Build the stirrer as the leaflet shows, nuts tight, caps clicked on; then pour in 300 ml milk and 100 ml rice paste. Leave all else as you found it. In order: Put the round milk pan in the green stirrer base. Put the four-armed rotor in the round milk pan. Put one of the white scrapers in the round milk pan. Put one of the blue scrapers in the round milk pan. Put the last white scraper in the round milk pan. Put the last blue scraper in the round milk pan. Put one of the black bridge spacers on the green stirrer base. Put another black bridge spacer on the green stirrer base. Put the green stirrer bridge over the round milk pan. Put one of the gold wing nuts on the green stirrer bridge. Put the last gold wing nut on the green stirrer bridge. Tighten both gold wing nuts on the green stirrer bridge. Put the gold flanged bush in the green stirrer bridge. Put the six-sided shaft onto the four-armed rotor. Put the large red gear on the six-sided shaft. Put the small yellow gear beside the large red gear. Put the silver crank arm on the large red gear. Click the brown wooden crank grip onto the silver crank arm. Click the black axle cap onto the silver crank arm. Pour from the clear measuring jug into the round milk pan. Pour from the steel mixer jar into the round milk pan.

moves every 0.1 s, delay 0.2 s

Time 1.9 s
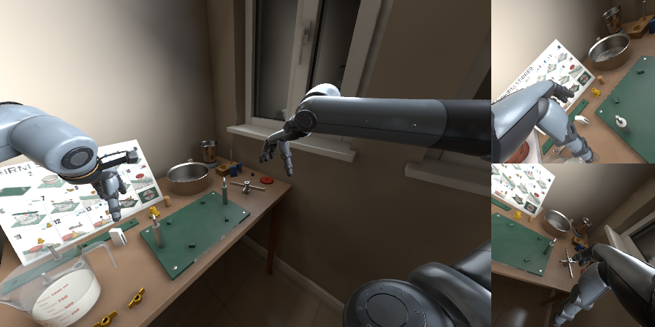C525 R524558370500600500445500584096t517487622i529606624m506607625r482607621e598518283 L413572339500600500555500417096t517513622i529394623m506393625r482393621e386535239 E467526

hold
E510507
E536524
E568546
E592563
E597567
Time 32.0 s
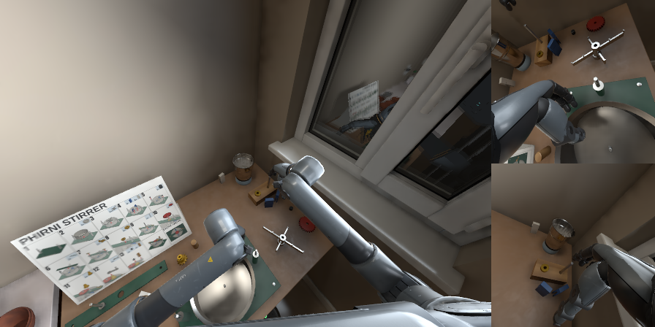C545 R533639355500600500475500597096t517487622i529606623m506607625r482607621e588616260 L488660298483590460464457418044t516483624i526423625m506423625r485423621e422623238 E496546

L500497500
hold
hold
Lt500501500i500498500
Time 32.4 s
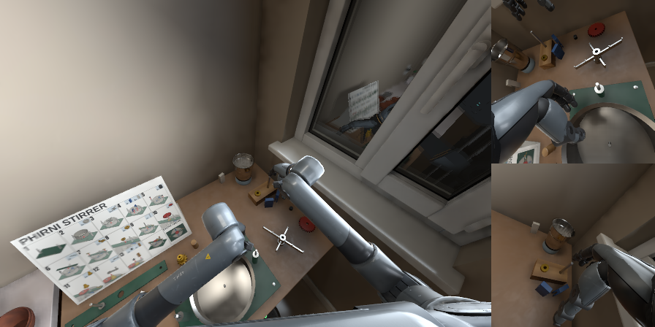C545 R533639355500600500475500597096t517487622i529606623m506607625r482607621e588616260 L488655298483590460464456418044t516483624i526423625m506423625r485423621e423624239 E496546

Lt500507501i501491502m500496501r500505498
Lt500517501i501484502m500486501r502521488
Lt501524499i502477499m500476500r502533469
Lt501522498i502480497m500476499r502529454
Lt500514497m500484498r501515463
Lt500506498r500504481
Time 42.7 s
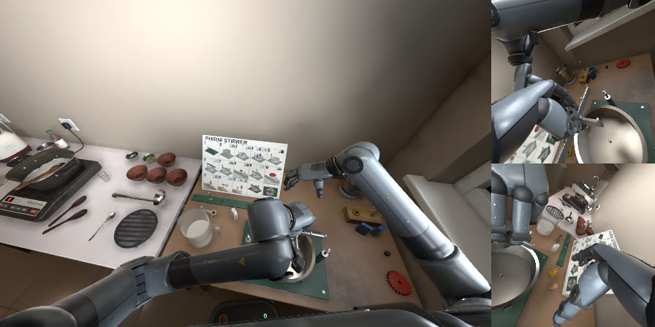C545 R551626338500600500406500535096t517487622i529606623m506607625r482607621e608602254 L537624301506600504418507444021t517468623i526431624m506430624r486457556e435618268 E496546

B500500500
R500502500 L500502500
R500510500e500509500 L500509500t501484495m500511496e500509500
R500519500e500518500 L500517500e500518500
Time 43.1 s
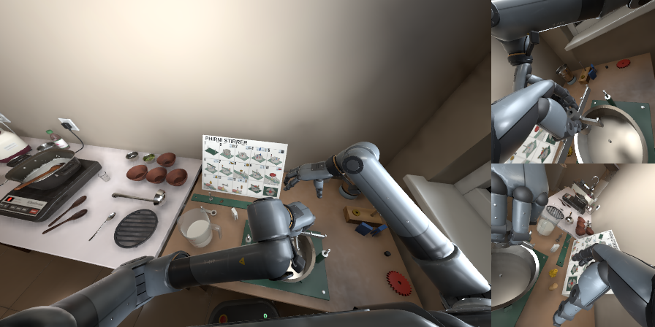C545 R552626339500600500406500535096t517487622i529606623m506607625r482607621e608602254 L537624301506600504418507444021t517468623i526431624m506430624r486457556e435618269 E496546

R500524500e500523499 L500523500e500522500
R500524500e500522499 L500523500e499521499
R500522499e500521499 L500522499e499521499
R500516499e500520501 L500516499e501520501
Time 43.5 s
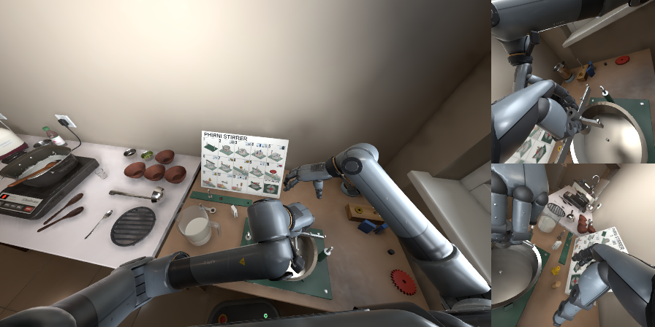C545 R552627338500600500406500535096t517487622i529606623m506607625r482607621e608602254 L537625301505600503418506444021t516468623i525432624m506431624r486457556e435618268 E496546

R499508500e501514502 L500507500e503514502
R499502500
hold
L499500499
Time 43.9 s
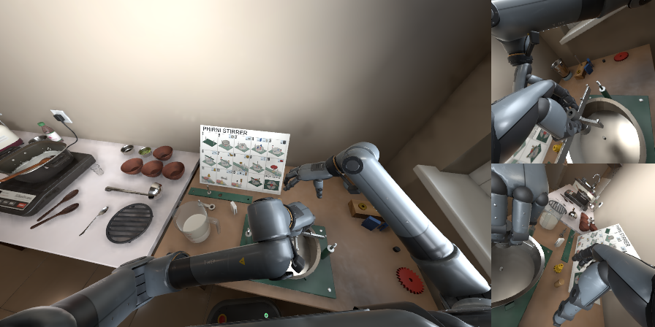C545 R551626338500600500406500535096t517487622i529606623m506607625r482607621e608602254 L537623301506600503418507444021t516469623i525432624m506431624r486457556e435617268 E496546

hold
R500500500
L499506500
L498514500
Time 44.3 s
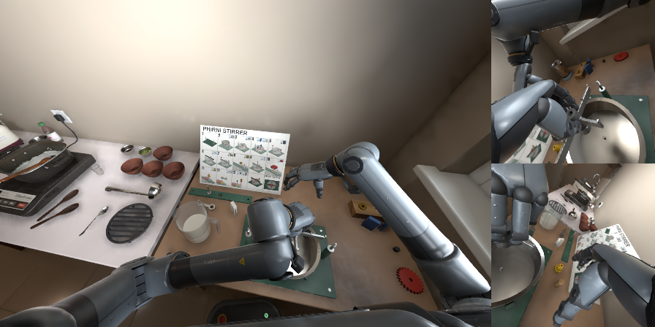C545 R551626338500600500406500535096t517487622i529606623m506607625r482607621e608602254 L537624301506600504418507444021t516469623i525432624m506431624r486457556e435618268 E496546

L497527501500499500500
L497538500
L498536500500499500500
L499525499501499500500
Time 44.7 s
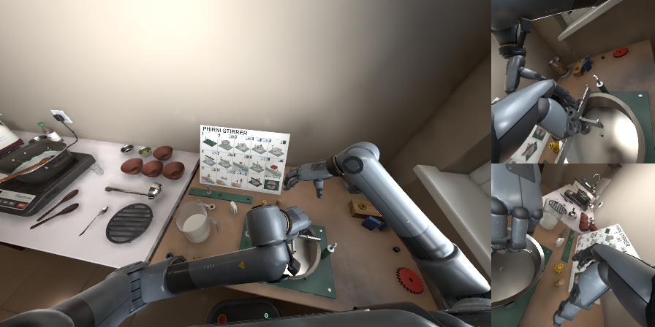C545 R552626338500600500406500535096t517487622i529606623m506607625r482607621e608602254 L536635301505600504418506443021t516469623i525432624m506431624r486457556e431619264 E496546

L499512500
L500504500t503483494i500507498
hold
hold
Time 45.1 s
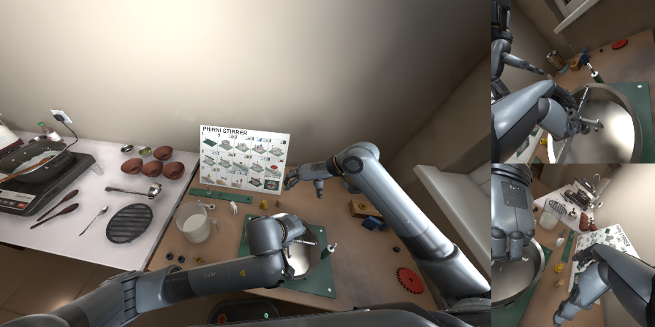C545 R551626339500600500406500535096t517487622i529606623m506607625r482607621e608602254 L535642301505600504419507442021t516469623i525432624m506431624r486457556e430620261 E496546

hold
L500502499500500498500
L499506499500500497500
L499512499501500495500
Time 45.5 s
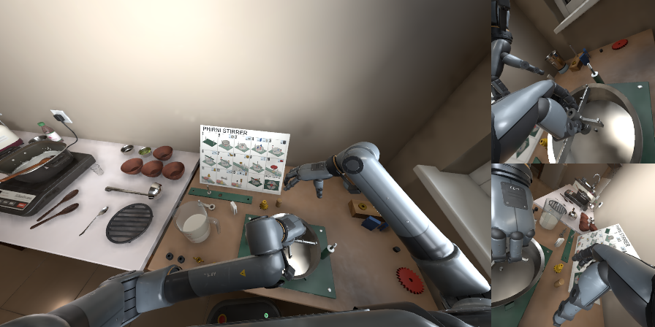C545 R551626338500600500406500535096t517487622i529606623m506607625r482607621e608602254 L535642301506600504419508442021t517468623i526431624m506431624r486457556e429620261 E496546

L499517500501499493500
L499519500502499492500
L499518499502500492500
L499514499501500494500
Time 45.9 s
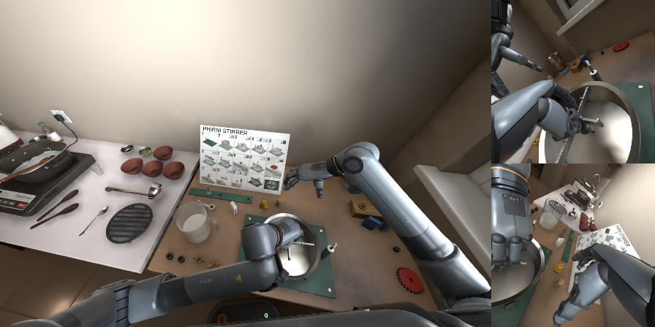C545 R552626338500600500406500535096t517487622i529606623m506607625r482607621e608602254 L536649301515599506420516442021t517468623i526431624m506431624r486457556e425621255 E496546

L500508500501500496500
L500504500
L500501500500500499500
hold
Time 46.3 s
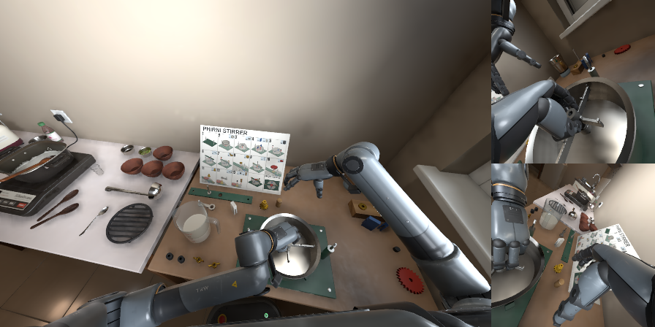C545 R552626338500600500406500535096t517487622i529606623m506607625r482607621e608602254 L536654301521597508421522443021t517468623i526431624m506431624r486457556e423622251 E496546

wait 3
L499500500
L499503500500500501500
L500505500
L500504500
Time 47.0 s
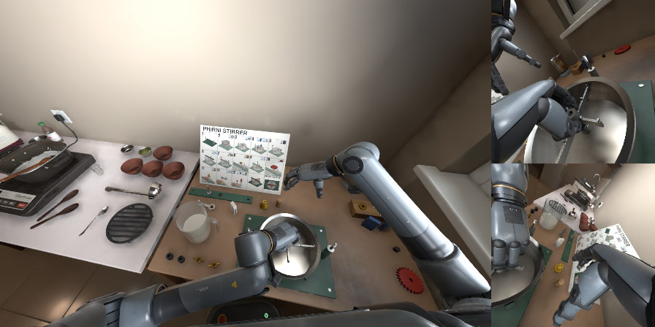C545 R551626338500600500406500535096t517487622i529606623m506607625r482607621e608602254 L536654301522597507421522442021t517468623i526431624m506431624r486457556e423622251 E496546

L500503500
L499502500
hold
hold
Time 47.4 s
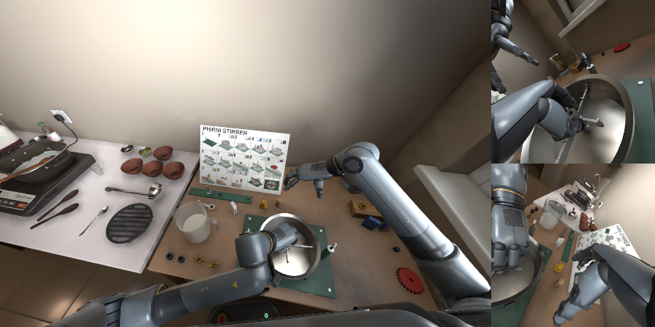C545 R551626338500600500406500535096t517487622i529606623m506607625r482607621e608602254 L536656301521597507421521442021t517468623i526431624m506431624r486457556e423622251 E496546

hold
L500500500
L500501500
L500503500
L500504499
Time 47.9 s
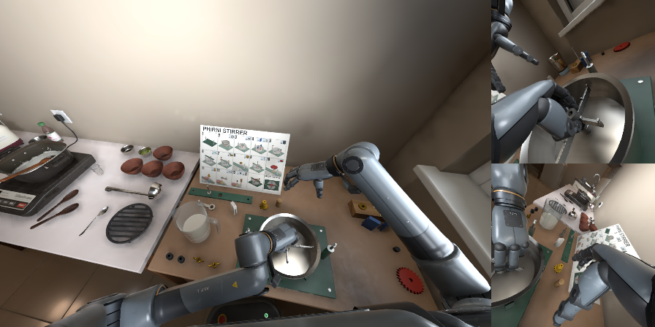C545 R552626338500600500406500535096t517487622i529606623m506607625r482607621e608602254 L536657301521597507421521442021t517468623i526431624m506431624r486457556e423622251 E496546

L500503499
L500502500t501488497i500506499m500508497
Lt500496499i500502500m500503499
Lt500501500i500499500m500499500
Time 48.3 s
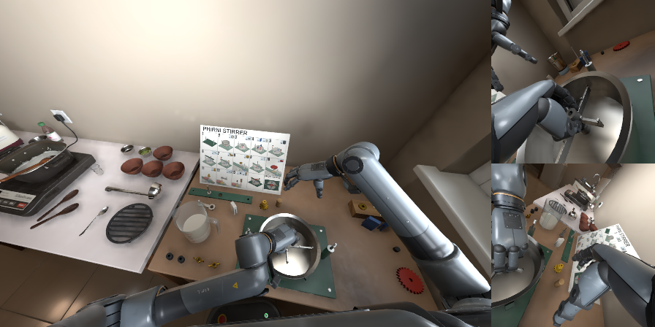C545 R552626339500600500406500535096t517487622i529606623m506607625r482607621e608602254 L536658301521597507421522443021t517468623i526431624m506431624r486457556e423622250 E496546

Lt500501500i500498500m500499500
Lt500502500i500497500m500498500
Lt500502500i500497500m500498500
L500501500t500503500i500496500m500497500
Lt500502500
Li500498500m500499500
Lm500502500
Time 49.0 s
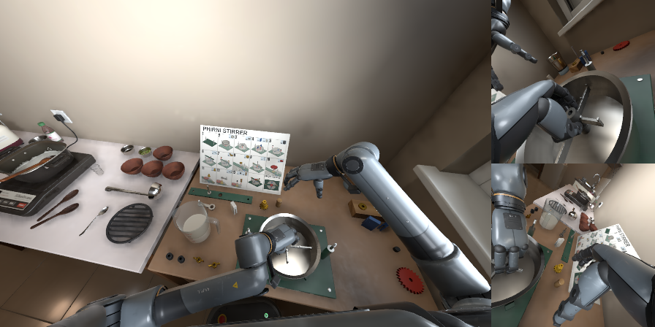C545 R552626338500600500406500535096t517487622i529606623m506607625r482607621e608602254 L536658301521597507421521443029t517473623i526427624m506427625r486457556e423622250 E496546

Li500501500
Li500501500
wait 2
Rr500499500
Rr502480501
Rr504448488
Rr505438458
Rr503458448
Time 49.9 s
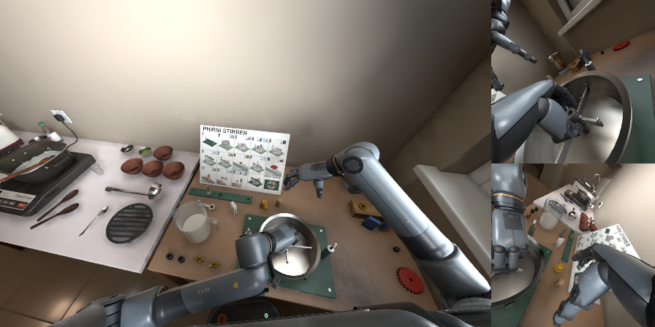C545 R552626339500600500406500535096t517487622i529606623m506607625r484583621e608602254 L536658301521597507421521443029t517473623i526426624m506428625r486457556e423622250 E496546

Rr501485460
hold
Rr500500495
R501499501500501500500t500503501i500498501m500497500r500500498 L500499500
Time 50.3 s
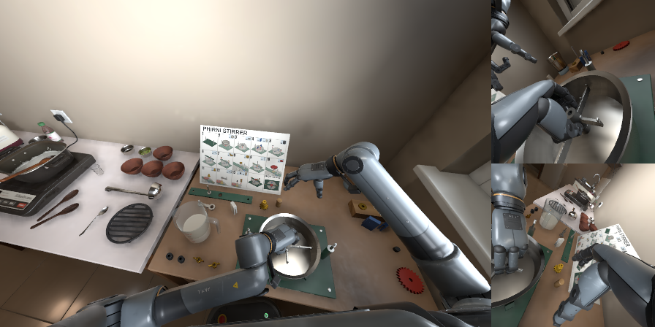C545 R552626338500600500406500535096t517487622i529606623m506607625r487540569e608602254 L536658301521597507421521443029t517473623i526426624m506428625r486457556e423622250 E496546

R505495504500504500500t500508502i499492501m500492500 L500492500
R510492508500508500500t500512502i499489501m500488500 L499483502
R519492516500513501500t500511501i499488500m500488500 L496471508500500501500i500501500e495494517
R526496523501517501500t500511500i499489500m500488500 L491463516500501502500t500504500i500502500r500501505
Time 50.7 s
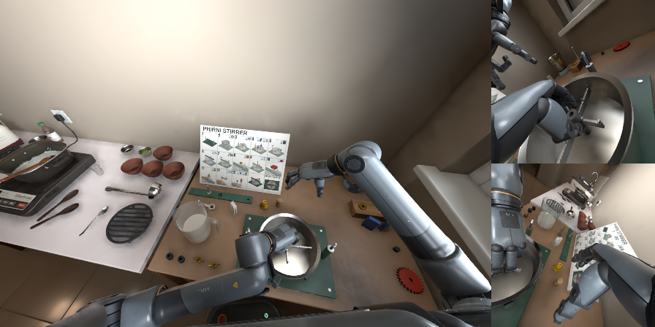C545 R554624340500600500409499541088t517495624i528598625m506599625r487540567e608601254 L536655301521597507421522442029t517473623i526427624m506428625r486457556e423622251 E496546

R530501527501519501500t500509500i499488500m500488500 L483461525499502502500
R531505528501520501500t500510500i499488500m500488500 L475464530499502503500t500504501r500501505
R531506527501520501500t500511500i499488500m500488500 L468468532499502503500r500501505
R530508526501519500500t500510500i499489500m500488500 L463472531499502503500i500500501r500501505
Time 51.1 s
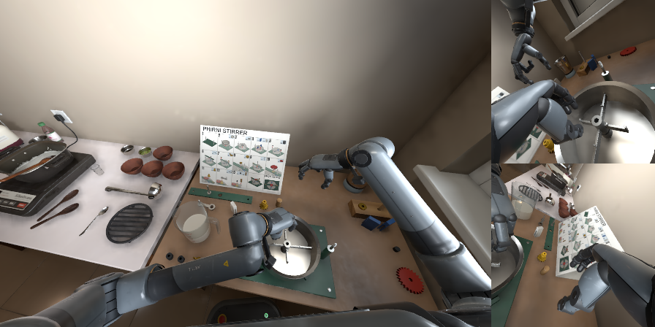C545 R566624351498600501423497564060t517507624i527583625m506584625r487540567e608601255 L528639311518598506419519444032t516477623i526429624m506428625r487458561e418616263 E496546

R531509526501520500500t500509500i500495500m500495500 L459476529499501504500t500501500r500501504
R530510527501520500500t500508500i500496500m500495500 L456480528499501504500
R530511526501519500500t500505499i500496499m500496499r500500499 L454484527499502503500
R530513526501519500500t500500499i500498500m500498500r500500499 L452487526499502503500
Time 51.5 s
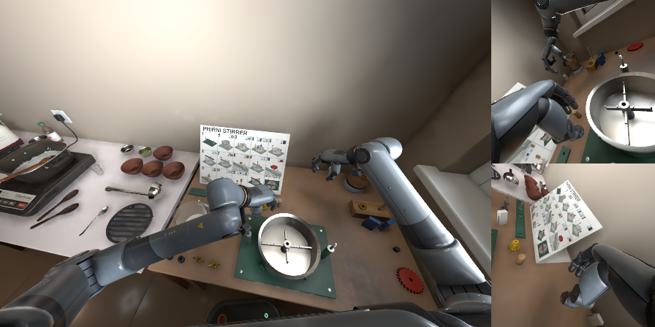C545 R579628363498600503445496584039t517518624i526574625m506574625r487540567e607602257 L511629324513599505417514445033t516478624i526428625m506428625r487459566e406605270 E496546

R530513526502520500500t500502499i500499500m500499500r500500501 L451489524499501503500
R529513526502520500500t500511498i500495499m500496499r500500499 L450491523499501504500
R529514526502520500500t500501500i500501500m500501500r500500501 L449494522499502504500
R529515526502520500500m500501500 L448497521499502503500
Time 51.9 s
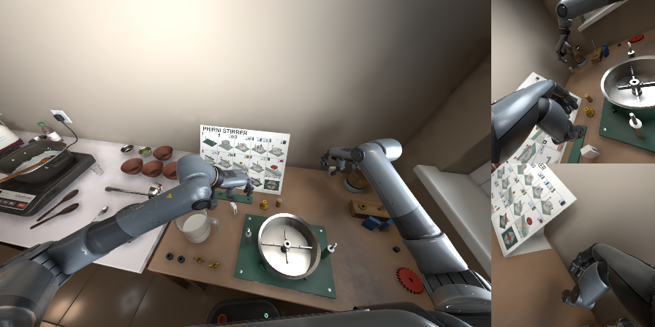C545 R591632373498600505468495595034t517521623i526571625m506572624r487540567e605603261 L492624333510599503416510447034t516479624i526428625m506428625r487459566e396597269 E496546

R528516525501519499500 L448499520499501503500
R528518525501519499500 L447500519499501504500
R527521524502520499500 L448502518499501504500
R524523522502519499500 L451503516499501503500
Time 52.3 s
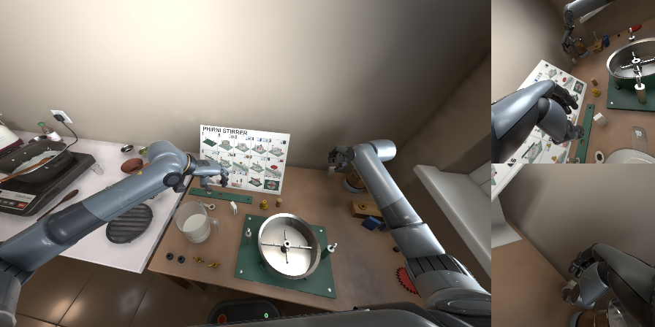C545 R604639384499600506497494600034t517522623i526572625m506572624r487540567e601604268 L469623342505600502414505449034t516479624i526428625m506428625r487459566e386587265 E496546

R517521516501516499500 L461503512499501502500
R509517509501511499500 L474503507499501502500
R504510504501506499500 L487502503
L496500501
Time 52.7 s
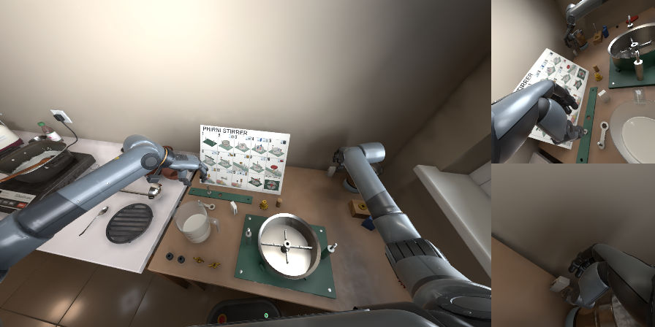C545 R613648392501600507522492597034t517521623i526572625m506572624r487540567e594605276 L450625348501600500413501451034t516479624i526428625m506428625r487459566e382580262 E496546

hold
hold
hold
R500501502500497500500
R500503503500494500500
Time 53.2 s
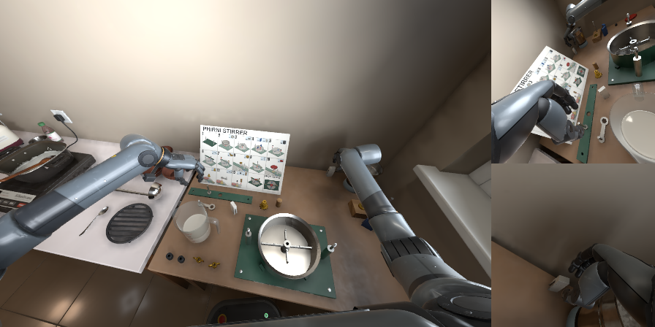C545 R613649393502600508525491596034t517521623i526572625m506572624r487540567e593606277 L448625348500600500413500451034t516479624i526428625m506428625r487459566e381580262 E496546

R501506506500490500500
R501509509500486500500
R501513509501485500500
R500515507501486501500
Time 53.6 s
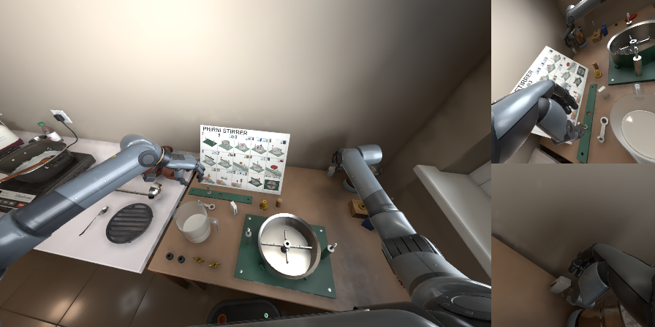C545 R614651394502600508517492598034t517521623i526572625m506572624r487540567e593604279 L448625348500600500413500451034t516479624i526428625m506428625r487459566e381580262 E496546

R500517504500491500500
R500518502500495500500
R500516502
R500510502m500502501
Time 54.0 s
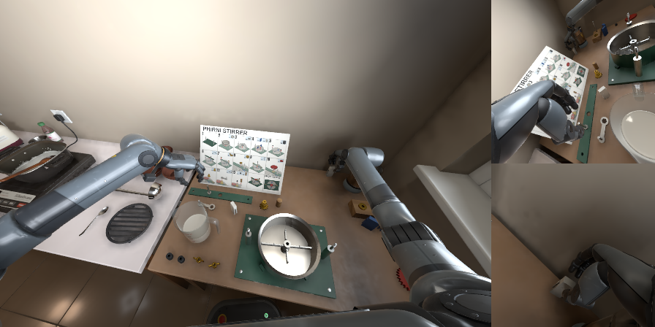C545 R614658398500600509497491600034t517521623i526572625m506570624r487540567e593600285 L448625349500600500413500451034t516479624i526428625m506428625r487459566e381580262 E496546

R500505501m500503501
Rm500504501
Rm500504500
Rt500502500i500498500m500498500
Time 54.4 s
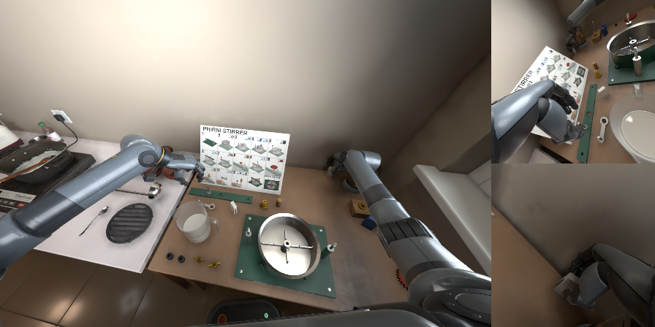C545 R614661398500600510496490599033t517521623i526572625m506570625r487540567e592600286 L448625349500600500413500451034t516479624i526428625m506428625r487459566e381580262 E496546

Rt500504500i500495500m500495500
hold
Rt500504500i500495500m500495500
Ri500495500m500495500
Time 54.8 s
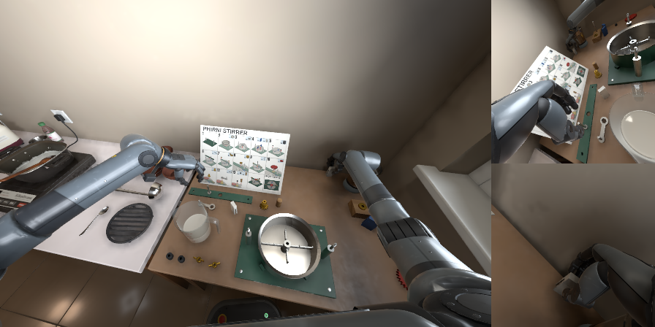C545 R614662398500600509496491599028t517524623i526569625m506567625r487540567e592600286 L448625349500600500413500451034t516479624i526428625m506428625r487459566e381580262 E496546

Rt500503500i500495500m500495500
Rt500503500i500495500m500495500
Rt500503500i500495500m500495500
Rt500503500i500495500m500495500
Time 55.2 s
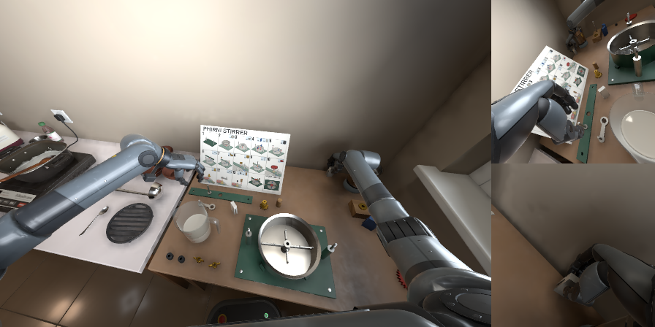C545 R614662398500600508496492600018t517528623i525563625m506561625r487540567e592599286 L448625348500600500413500451034t516479624i526428625m506428625r487459566e381580262 E496546

Rt500503501i500495500m500494500
Rt500499500i500495500m500499499
Rt500503499i500498499m500498498
Rt501511497i500496498m500495497r500500498
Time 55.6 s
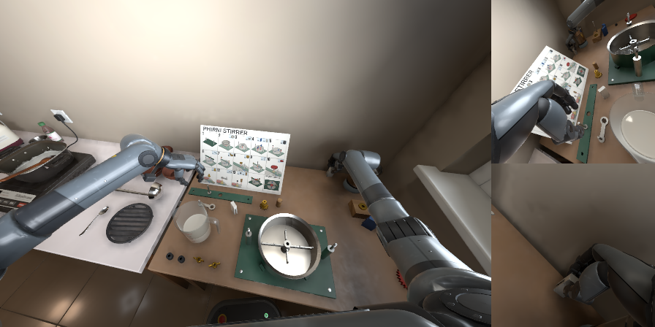C545 R614662398500600509496491600012t517529624i524558625m506557626r487540567e592599286 L448625348500600500413500451034t516479624i526428625m506428625r487459566e381580262 E496546

Rt501518495i500494497m500492497r500500497
Rt502519494i499493497m500492497
Rt501519494i499491497m500491496r500500497
Rr500500497
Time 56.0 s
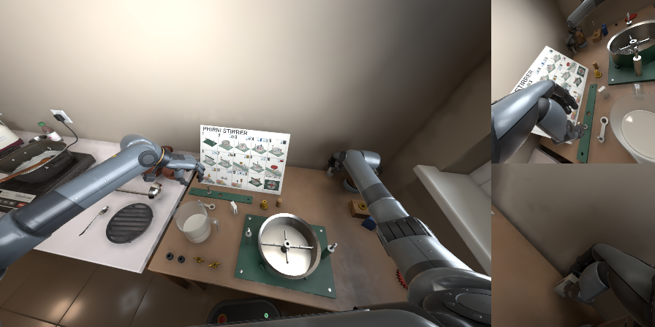C545 R614662398500600508496492600010t517530623i524557624m506556625r487540565e592599286 L448625348500600500413500451034t516479624i526428625m506428625r487459566e381580262 E496546

Rr500500497
Rr500500497
R500500499
R500495499501499501500t502518494r500500497
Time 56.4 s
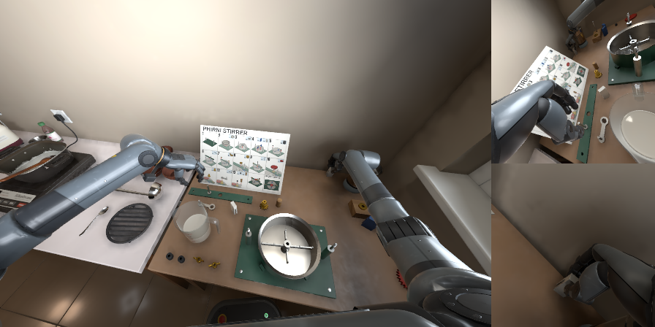C545 R614662398500600508496492600010t517530623i524557624m506556625r487540561e592599286 L448625348500600500413500451034t516479624i526428625m506428625r487459566e381580262 E496546

R498487498501497501500
R490474495501492500500
R481464491500487500500r500501499
R471463485500484500500
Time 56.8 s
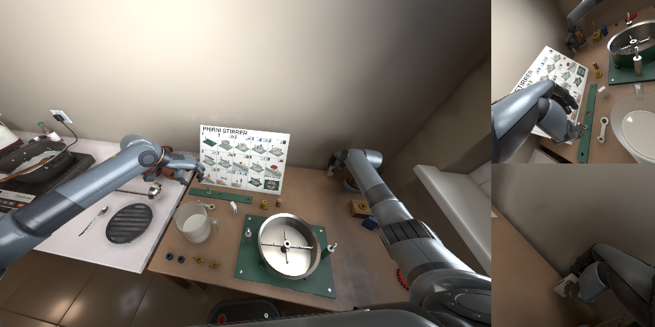C545 R613658397499600509492491599010t517531623i524557625m506556625r487540558e593600284 L448625348500600500413500451034t516479624i526428625m506428625r487459566e381580262 E496546

R463465482500482500500
R458470479499481501500r500501499
R455474479499482501500
R454478478500482500500
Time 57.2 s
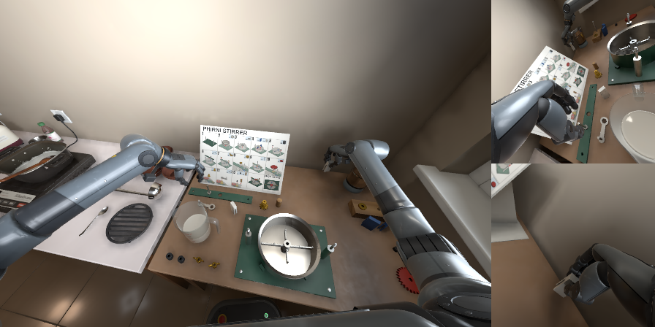C545 R599643391498600509469491595010t517531623i524557625m506556625r487541558e599600277 L448625348500600500413500451034t516479624i526428625m506428625r487459566e381580262 E496546

R456480479500482500500
R466485483499486501500
R477490489499491501500
R489496495
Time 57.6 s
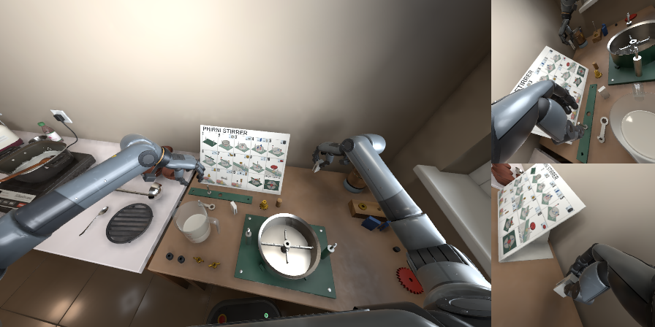C545 R581634382496600508446491584010t517531623i524557625m506556625r487542557e602601272 L448625348500600500413500451034t516479624i526428625m506428625r487459566e381580262 E496546

hold
hold
R500499500
hold
R499499500500499500500
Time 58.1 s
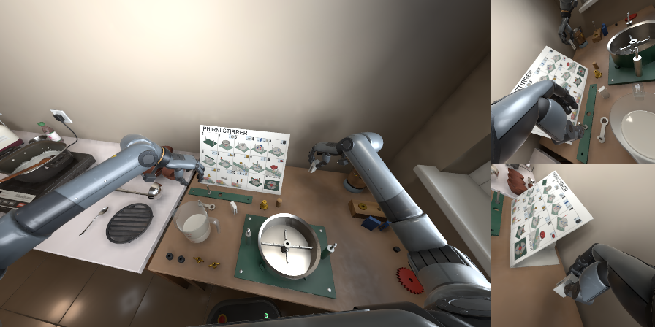C545 R577632380495600507442491581010t517531623i524557625m506556625r487542557e602601271 L448625348500600500413500451034t516479624i526428625m506428625r487459566e381580262 E496546

B496500495
R500500500 B484500482
R502500498 B468501463
B455502446
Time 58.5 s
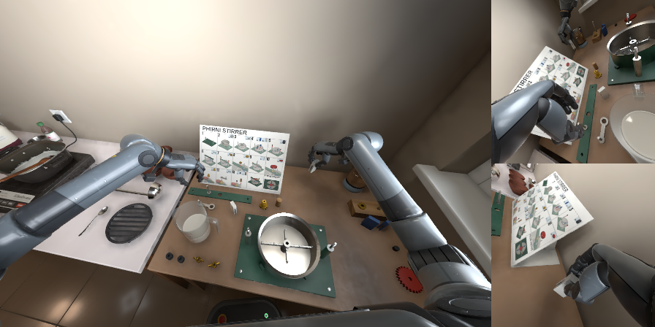C546 R577633379495600506441492580010t517531623i524557625m506556625r487542557e603601269 L448626348500600499413500451034t516479624i526428625m506428625r487459566e382580260 E496546

R504496492501501501500 L504495493 B449503438
B449503441
B457502451
B471501469
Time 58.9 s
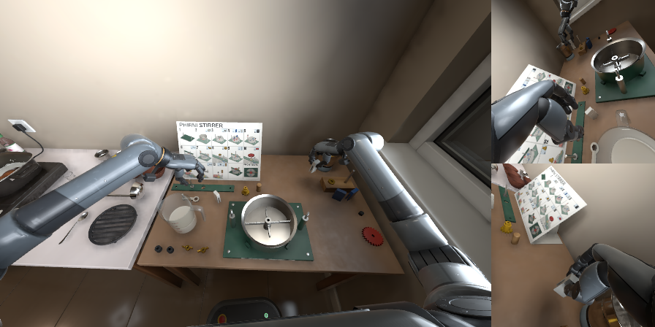C545 R577632380494600507442491581010t517531623i524557625m506556625r487542557e601601272 L448624349500600500413500451034t516479624i526428625m506428625r487459566e380580263 E496546

B488501488
R496502506 L497503505
L498503504
L499501501
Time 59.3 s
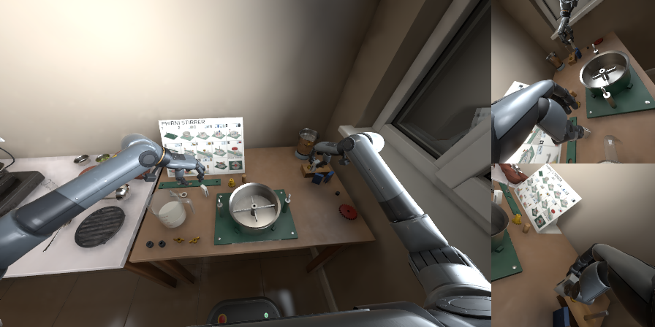C545 R577632380494600508442490581010t517531623i524557625m506556625r487542557e602601272 L448625349500600500413500451034t516479624i526428625m506428625r487459566e381580263 E496546

hold
hold
hold
R500501501
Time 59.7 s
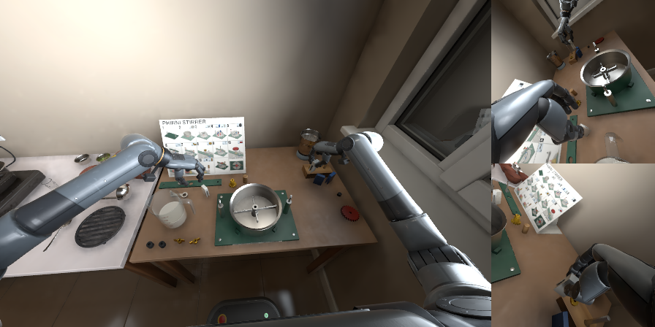C545 R576632380494600507442491581010t517531623i524557625m506556625r487542557e602601271 L448625349500600500413500451034t516479624i526428625m506428625r487459566e381580262 E496546

hold
hold
R494499496500497500500 B500500500
R486498493500494500500
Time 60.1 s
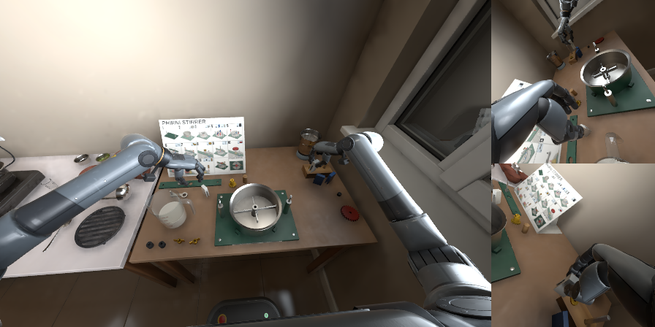C545 R576632380494600507442491581010t517531623i524557625m506556625r487542557e602601271 L448625348500600500413500451034t516479624i526428625m506428625r487459566e381580262 E496546

R474497488500489500500
R464497483500485500500
R459496480500482500500
R457496479500481500500t503518495m500492497r500501500
